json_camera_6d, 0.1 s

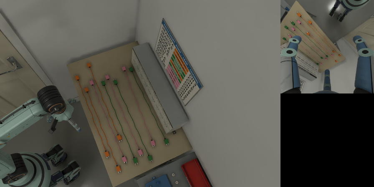R -336 107 1007, -8 35 93, -70 -69 20, 142, tips 0 -82 147, 71 41 147, -71 41 147. Base. Camera 1478, 8 -35 -93
{"arm": {"position": [-0.336, 0.107, 1.007], "rotation": [-0.710, 0.636, -0.301, -0.699, -0.687, 0.197], "gripper": 0.142, "thumb": [0.000, -0.082, 0.147], "index": [0.071, 0.041, 0.147], "middle": [-0.071, 0.041, 0.147]}, "base": [0.000, 0.000, 0.000]}

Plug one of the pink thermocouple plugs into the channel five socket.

{"arm": {"position": [-0.337, 0.105, 1.008], "rotation": [-0.710, 0.636, -0.303, -0.699, -0.687, 0.199], "gripper": 0.142, "thumb": [0.000, -0.082, 0.147], "index": [0.071, 0.041, 0.147], "middle": [-0.071, 0.041, 0.147]}, "base": [0.010, 0.016, -0.052]}
